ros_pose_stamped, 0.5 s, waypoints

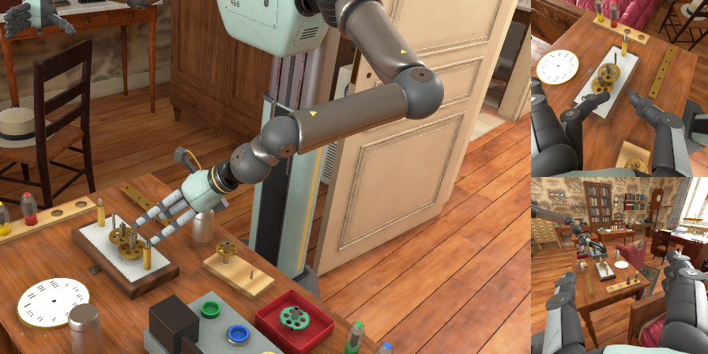R 535 -346 358, 41 91 -7, 91 -40 8, 126, tips 0 -75 145, 23 74 147, 0 74 147, -23 74 147. L 564 248 148, 32 -66 -68, -91 -42 -1, 27, tips 0 23 145, 23 -103 129, 0 -22 146, -23 -102 130. Base. Camera 1090 978 791, -64 -57 -52, -71 70 10
right_pose: {position: {x: 0.5349, y: -0.3459, z: 0.3582}, orientation: {x: -0.596, y: -0.423, z: -0.587, w: 0.346}}
right_gripper: {position: 0.1261}
right_thumb: {thumb_x: 0.0000, thumb_y: -0.0753, thumb_z: 0.1451}
right_index: {index_x: 0.0230, index_y: 0.0736, index_z: 0.1467}
right_middle: {middle_x: 0.0000, middle_y: 0.0736, middle_z: 0.1467}
right_ring: {ring_x: -0.0230, ring_y: 0.0736, ring_z: 0.1467}
left_pose: {position: {x: 0.5636, y: 0.2482, z: 0.1483}, orientation: {x: 0.771, y: -0.496, z: 0.340, w: 0.210}}
left_gripper: {position: 0.0275}
left_thumb: {thumb_x: 0.0000, thumb_y: 0.0235, thumb_z: 0.1452}
left_index: {index_x: 0.0230, index_y: -0.1029, index_z: 0.1288}
left_middle: {middle_x: 0.0000, middle_y: -0.0217, middle_z: 0.1465}
left_ring: {ring_x: -0.0230, ring_y: -0.1019, ring_z: 0.1295}
base: {forward: 0.0000, left: 0.0000, turn_left: 0.000}

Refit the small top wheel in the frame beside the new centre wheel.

right_pose: {position: {x: 0.5354, y: -0.3457, z: 0.3580}, orientation: {x: -0.597, y: -0.423, z: -0.587, w: 0.346}}
left_pose: {position: {x: 0.4573, y: 0.3630, z: 0.1040}, orientation: {x: 0.808, y: -0.426, z: 0.360, w: 0.188}}
left_gripper: {position: 0.0293}
left_thumb: {thumb_x: 0.0000, thumb_y: 0.0237, thumb_z: 0.1451}
left_index: {index_x: 0.0230, index_y: -0.1029, index_z: 0.1286}
left_middle: {middle_x: 0.0000, middle_y: -0.0226, middle_z: 0.1465}
left_ring: {ring_x: -0.0230, ring_y: -0.1022, ring_z: 0.1292}
base: {forward: 0.0001, left: -0.0002, turn_left: 0.000}
